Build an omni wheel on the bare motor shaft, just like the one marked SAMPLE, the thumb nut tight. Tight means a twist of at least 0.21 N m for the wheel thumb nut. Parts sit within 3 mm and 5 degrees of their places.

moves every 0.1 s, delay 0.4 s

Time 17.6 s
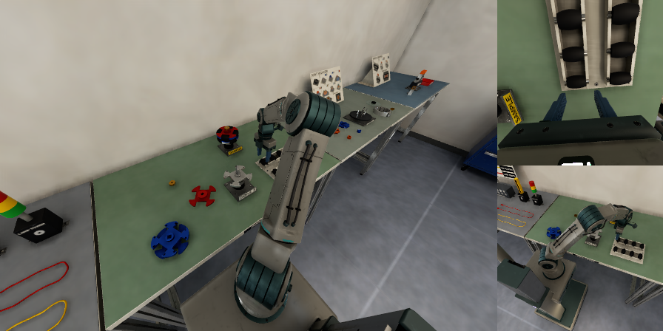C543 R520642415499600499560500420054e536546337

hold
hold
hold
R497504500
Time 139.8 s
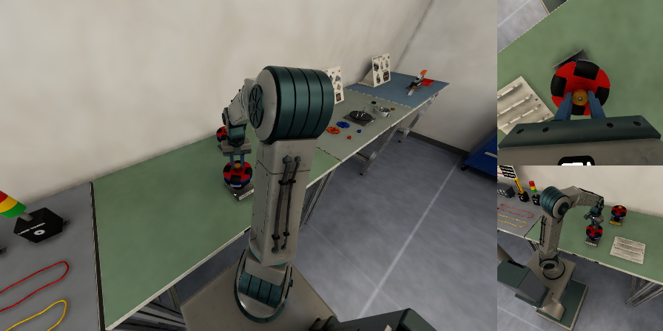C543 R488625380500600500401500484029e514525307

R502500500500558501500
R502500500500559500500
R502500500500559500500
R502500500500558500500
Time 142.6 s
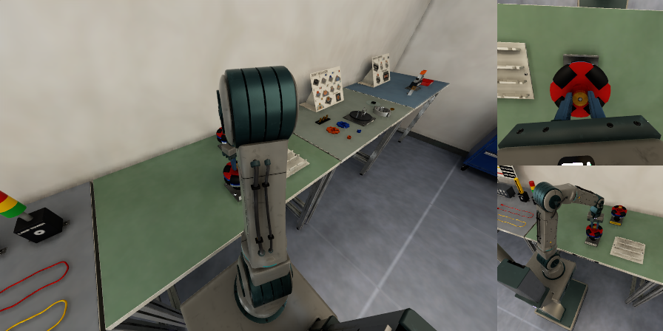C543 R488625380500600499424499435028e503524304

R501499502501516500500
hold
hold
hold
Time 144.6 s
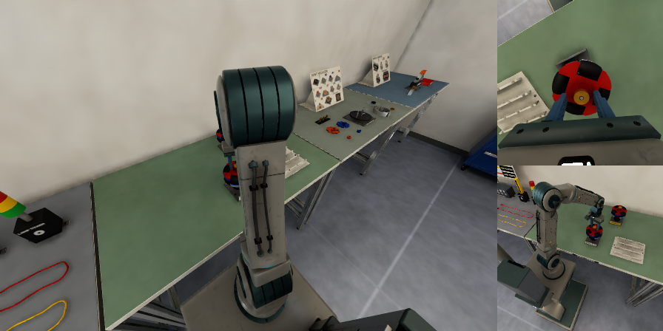C543 R489624380500600500404500472050e502524304

R499455500e501498487
R500458500e501498490
R500467500
R500477500
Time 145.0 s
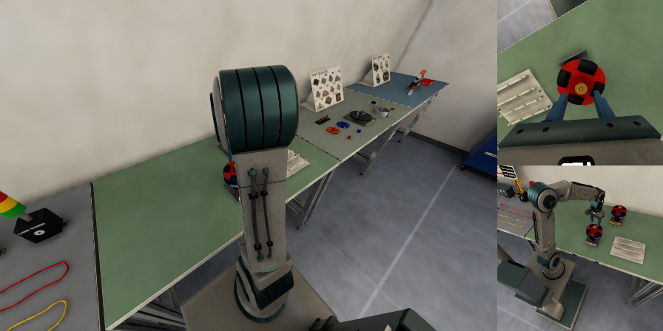C543 R488612380500600500404500472050e502523299

R500486500
hold
hold
hold
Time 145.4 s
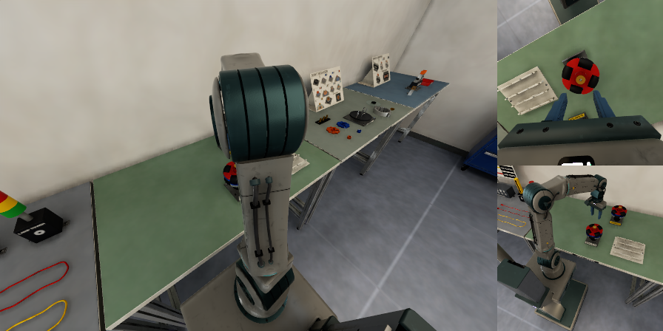C543 R488596380499600500404500471050e503522295

hold
hold
hold
hold
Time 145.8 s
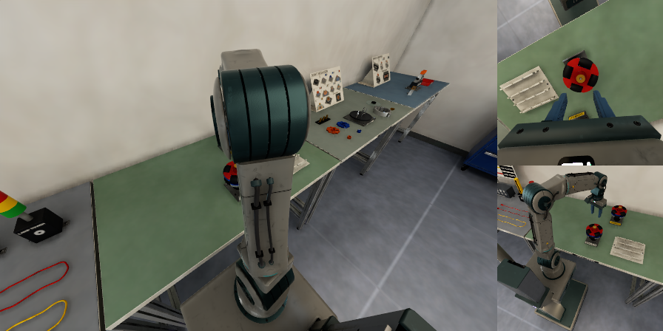C543 R488594380500600500404500471050e503522294

hold
hold
hold
hold
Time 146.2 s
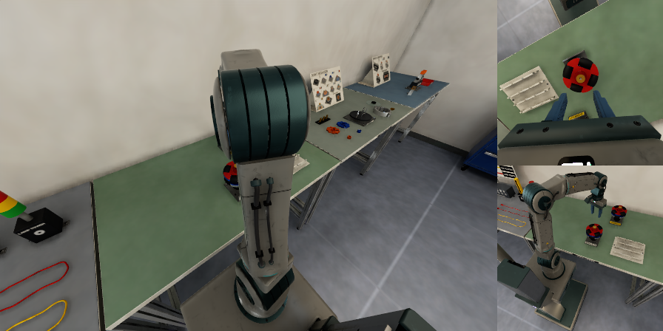C543 R488594380500600500404500471050e503522294

hold
hold
hold
hold
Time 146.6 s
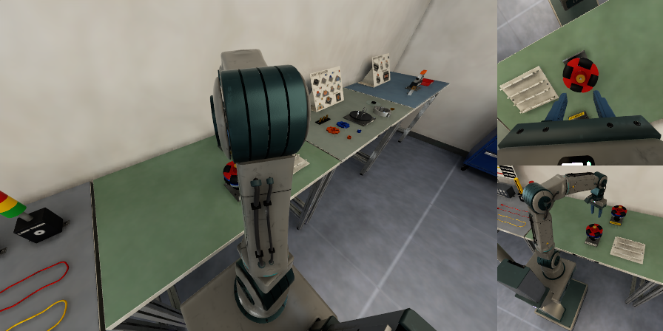C543 R488594380500600500404500471050e503522294

done
